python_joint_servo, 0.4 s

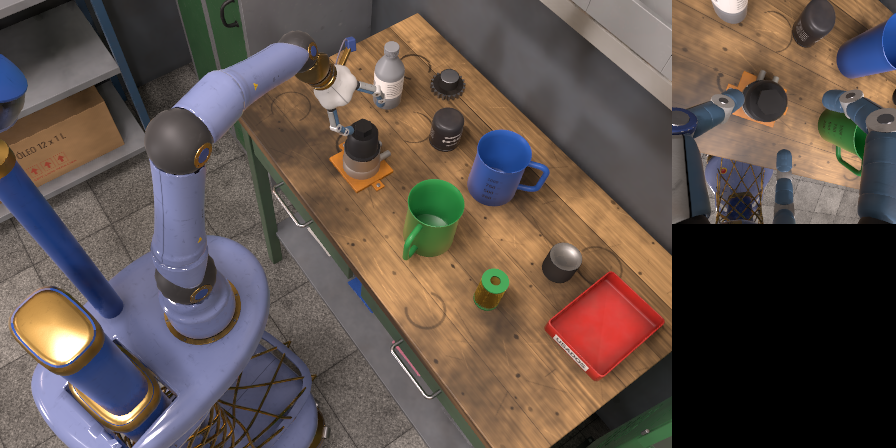R joints 11 7 20 106 -27 44 134, 560 -12 1119, 45 -22 -86, -37 -93 5, 82, tips 0 -50 147, 42 25 147, -42 24 147. Torso joints 538. Base. Camera -153 -541 2178, 38 32 -87, 63 -77 0
arm.servo_j([0.199, 0.125, 0.341, 1.852, -0.476, 0.773, 2.344])
arm.gripper.move(0.082)
arm.move_thumb(0.000, -0.050, 0.147)
arm.move_index(0.042, 0.025, 0.147)
arm.move_middle(-0.042, 0.024, 0.147)
torso.move(0.538)
base.move(0.000, 0.000, 0.000)

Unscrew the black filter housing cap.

arm.servo_j([0.167, 0.248, 0.313, 1.692, -0.408, 0.957, 2.544])
arm.gripper.move(0.080)
arm.move_thumb(0.000, -0.048, 0.147)
arm.move_index(0.041, 0.024, 0.146)
arm.move_middle(-0.042, 0.024, 0.146)
